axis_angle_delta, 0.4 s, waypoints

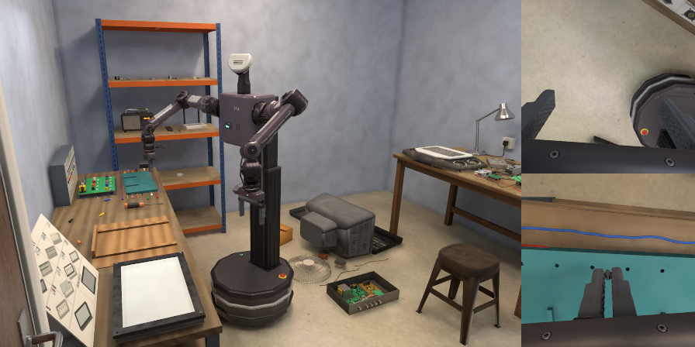R 284 -650 841, 0 0 -100, 24 97 0, 7. L 439 455 897, 0 0 -100, 0 -100 0, 110. Base. Camera 1427 1488 1525, -68 -67 -29, -70 71 0

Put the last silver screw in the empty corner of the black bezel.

right position: -0.5 2.0 0.2; rotation: 0.00 0.01 1.00 24.6; gripper: 0.0
left position: 0.0 0.0 0.0
base: 0.0 0.0 0.0
